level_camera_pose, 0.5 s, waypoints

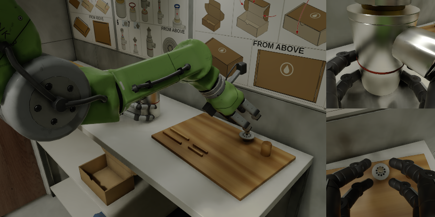R 199 339 607, 60 72 34, 48 1 -88, 26, tips 18 -21 147, 18 21 147, -18 21 146, -18 -20 147. L -57 394 803, 95 27 17, 17 0 -99, 56, tips 18 37 146, 18 -35 146, -18 -36 146, -18 38 146. Base. Camera 426, -1 45 89, 100 3 0
R550585402560572534548501412026t500500500i500500500m500500500r500500500 L486598451595527517517500401056t500500500i500500500m500500500r500500500 B500500500

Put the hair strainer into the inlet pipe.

R556593406560572533548500412026m500501501 L486598451595527517517500402041t500469491i500546480m501547479r500453483
